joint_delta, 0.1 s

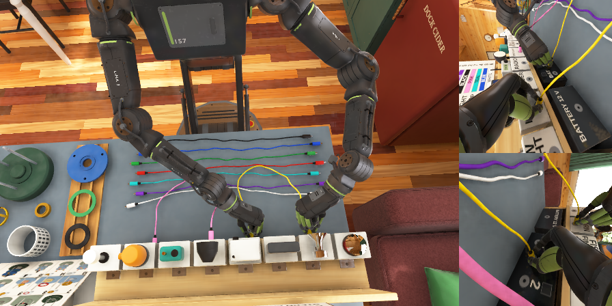R joints 56 0 -79 54 43 -23 -45, 614 130 44, 72 2 -69, -3 100 0, 1, tips 16 35 124, 16 57 125, 6 45 63, -10 43 56, -22 42 51. L joints 44 51 -43 80 95 -46 -101, 615 287 150, 72 1 -70, -2 100 0, 1, tips 15 -35 124, 16 -57 125, 7 -45 63, -10 -43 56, -22 -42 51. Torso joints 454. Base. Camera 705 96 988, -37 -3 -93, 4 100 -4

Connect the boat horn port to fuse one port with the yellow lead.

R500498498492504504496499t500499500i500501500m500500501r500500500l501499501 L503500495498503503498499t500501500i499499500m500500500r500501501l500500500 B500500500
